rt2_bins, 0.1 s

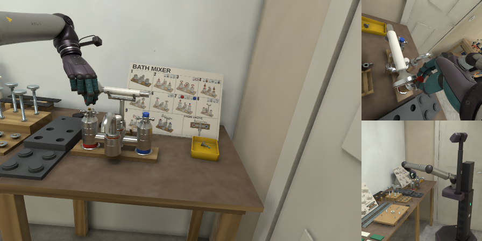R 587 162 183, 3 -6 -100, -46 -89 4, 12, tips 15 32 124, 24 58 125, 5 59 126, -10 43 56, -22 42 51. Base. Camera 35 -284 407, 90 23 -36, 29 -95 12

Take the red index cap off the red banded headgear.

0 117 124 121 128 128 136 255 128 127 128 128 129 128 128 128 128 128 128 128 128 128 128 128 128 128
